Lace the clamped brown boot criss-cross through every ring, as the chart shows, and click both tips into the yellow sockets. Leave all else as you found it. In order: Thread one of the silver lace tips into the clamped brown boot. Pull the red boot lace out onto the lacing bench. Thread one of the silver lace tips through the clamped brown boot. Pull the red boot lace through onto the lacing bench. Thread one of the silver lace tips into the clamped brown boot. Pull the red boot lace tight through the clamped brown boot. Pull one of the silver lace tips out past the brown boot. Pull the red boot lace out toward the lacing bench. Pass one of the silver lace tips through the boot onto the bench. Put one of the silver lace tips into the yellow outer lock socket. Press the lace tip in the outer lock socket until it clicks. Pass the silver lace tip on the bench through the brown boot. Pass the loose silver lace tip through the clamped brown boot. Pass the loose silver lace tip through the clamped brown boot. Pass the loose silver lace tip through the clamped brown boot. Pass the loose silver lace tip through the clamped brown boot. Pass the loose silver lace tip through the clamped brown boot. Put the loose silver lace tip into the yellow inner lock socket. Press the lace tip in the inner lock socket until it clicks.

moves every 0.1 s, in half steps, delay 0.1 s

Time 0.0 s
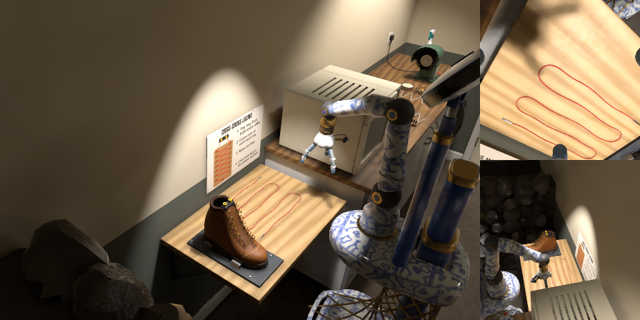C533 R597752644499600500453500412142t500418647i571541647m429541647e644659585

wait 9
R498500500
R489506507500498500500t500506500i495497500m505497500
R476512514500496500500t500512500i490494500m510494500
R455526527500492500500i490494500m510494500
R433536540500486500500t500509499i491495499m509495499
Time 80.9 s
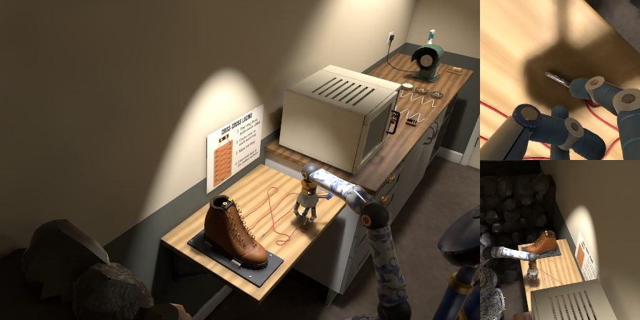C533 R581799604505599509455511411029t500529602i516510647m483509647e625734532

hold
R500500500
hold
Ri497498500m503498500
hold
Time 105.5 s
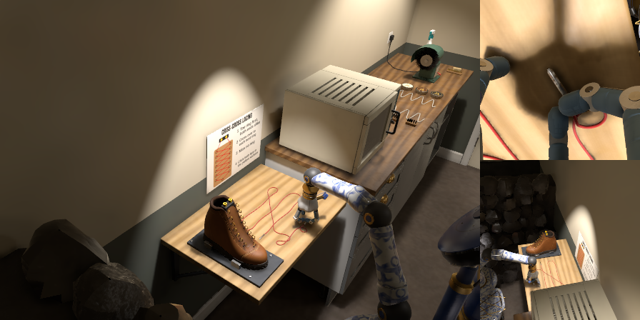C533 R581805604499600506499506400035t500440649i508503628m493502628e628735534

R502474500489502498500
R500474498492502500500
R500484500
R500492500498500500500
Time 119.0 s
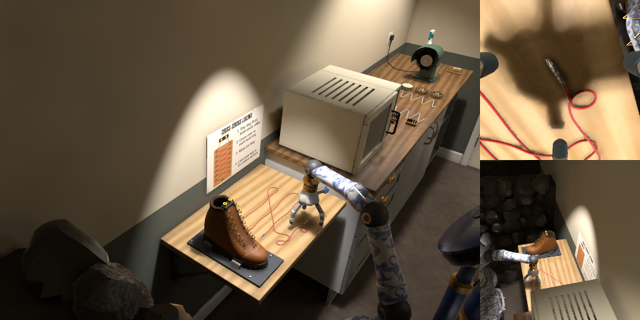C533 R581798603500600499498499400123t500431647i561535647m439535647e627737537

Rt500505500i490494500m510494500
Rt500506500i490494500m510494500
Rt500507500i490494500m510494500
Rt500508500i490494500m510494500
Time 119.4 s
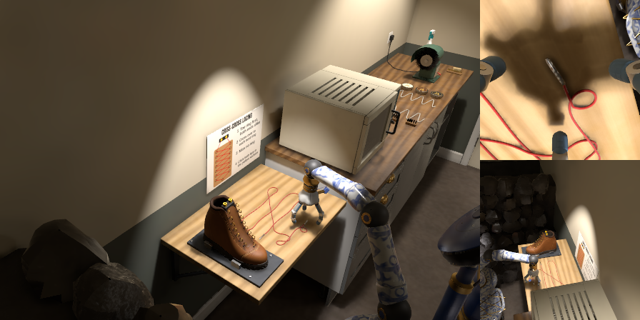C533 R581798603500600499498499400101t500438647i549528647m451528647e627737537

Rt500508500i490494497m510494497
Rt500508500i490494493m510494493
Rt500508500i490494489m510494489
Rt500509499i490494488m511494488
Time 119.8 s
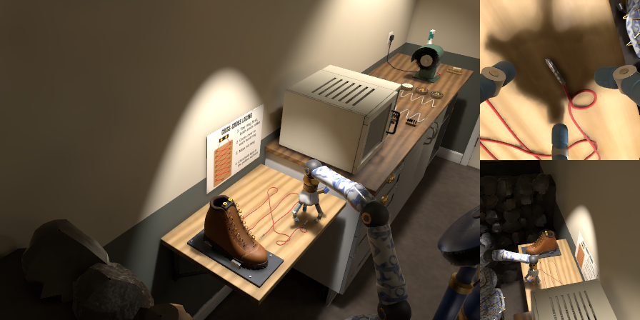C533 R581798603500600499498499400075t500448647i536521644m463521644e627737537

Rt500511493i490495492m510494492
Rt500512490i490495496m510495496
Rt500512488i491495499m509495499
Rt500512492i490494500m510495500
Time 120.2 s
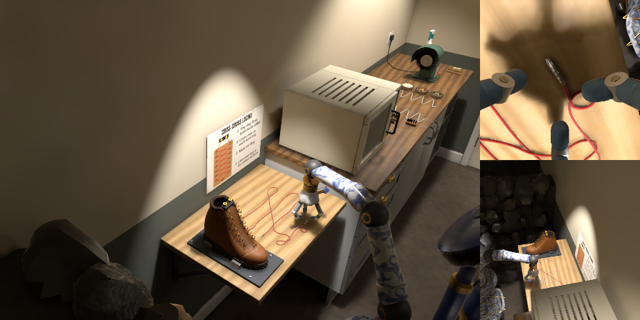C533 R581798603500600499498499400048t500461641i524514633m476514633e627737537

Rt500509495i496497500m504497500
Rt500507498i496497500m504497500
Rt500505499
Rt500505500
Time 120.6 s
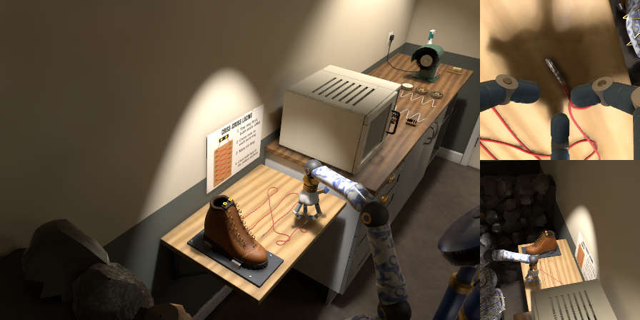C533 R581798603500600499498499400028t500473633i517510633m483510633e627737537

Rt500506500
Rt500506500i499500500
Rt500505500
Rt500501499i497499498m503499498
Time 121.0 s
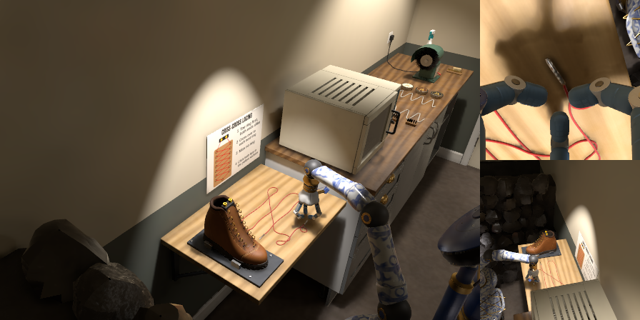C533 R581798603500600499498499400021t500480633i515508633m485508633e627737537

Rt500501500i500500499m501500500
Rt500501500i501500500
Ri501500501m499501501
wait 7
Rt500489506
Rt500487507
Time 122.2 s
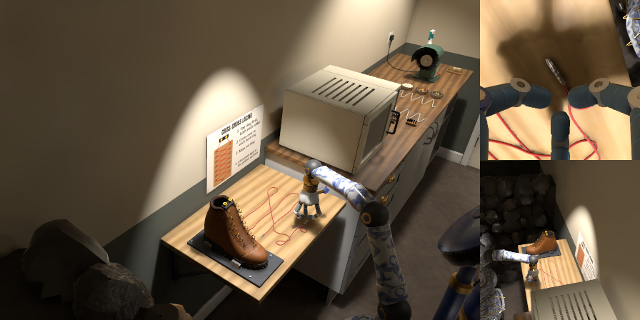C533 R581798603500600499498499400018t500483633i515508633m485509633e627737537

Rt500487507
Rt500486505
Rt500486505
Rt500485504
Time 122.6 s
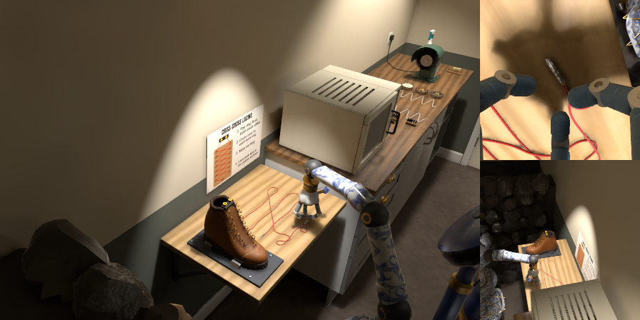C533 R581798603500600499498499400030t500466641i515508633m485509633e627737537

Rt500485503
Rt500485502
Rt500484501
Rt500484500
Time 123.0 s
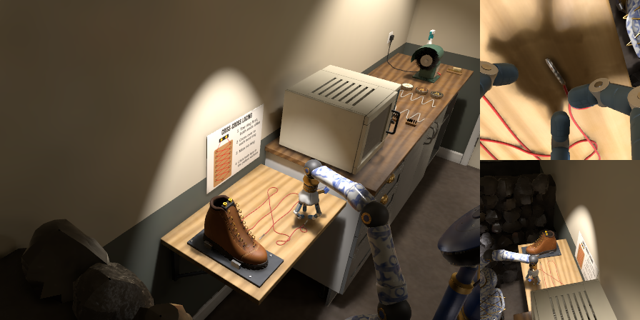C533 R581798603500600499498499400042t500447645i515508633m485509633e627737537

Rt500484499
Rt500484498
Rt500484497
R500500500501508498500t500484496
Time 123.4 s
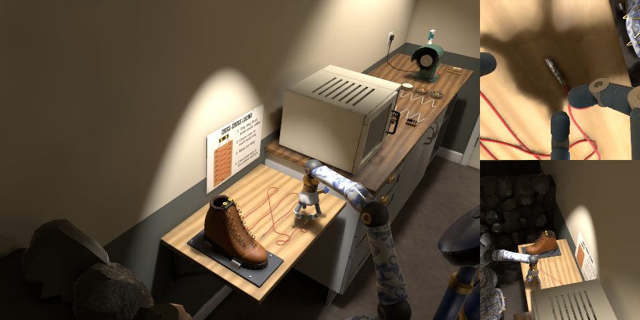C533 R581798603500600499498499400055t500427644i515508633m485509633e627737537

R500504500505516497500t500484495
R502508500513532495500t500486494
R502512500521546491500t500489494
R501514498523552493500t500492495
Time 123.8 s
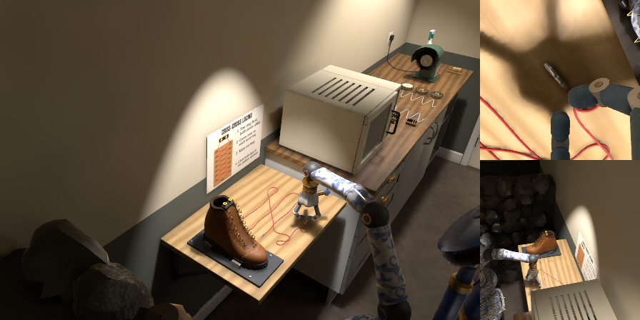C533 R582799603503600505481505402068t500408639i515508633m485509633e627736535

R501514498523550495500t500495497
R501510498518538496500t500495498
R500506498512524497500t500495498
R502502500506512499500
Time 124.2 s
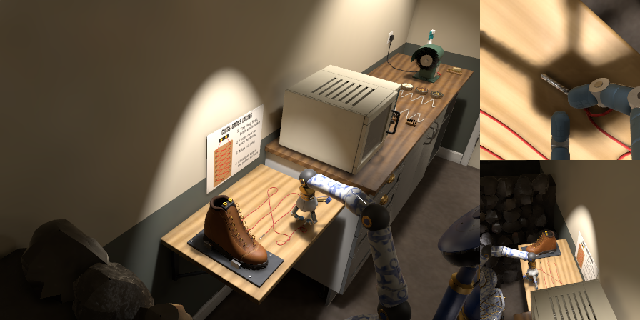C533 R582802603510598516452519414073t500401634i515508633m485509633e625733529

Rt500497498
Rt500497498
Rt500497498
R500500500t500496497
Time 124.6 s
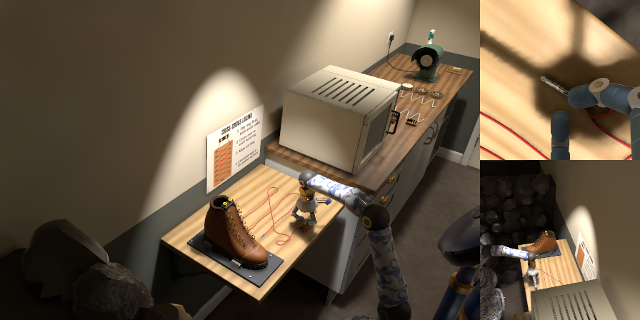C533 R582802603511598518450521416076t500396632i515508633m485509633e624732528

R500506500t500496497
R500512500t500495497
R500520500500498502500t500495497
R500522500
R500518500t500498498
